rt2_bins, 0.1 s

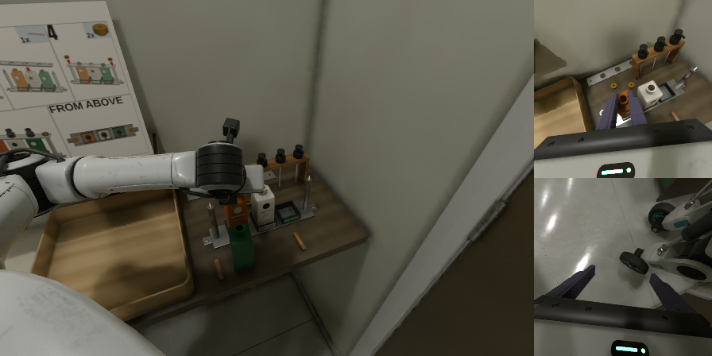R -136 -317 484, 2 35 -94, 89 42 18, 128. L 478 350 957, 52 40 -76, 59 -80 -1, 22. Base. Head 32 40. Camera 142 45 1369, 65 41 -64, 53 -85 0

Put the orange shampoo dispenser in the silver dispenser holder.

0 128 128 128 128 128 128 0 128 128 125 128 128 128 254 128 128 128 128 128
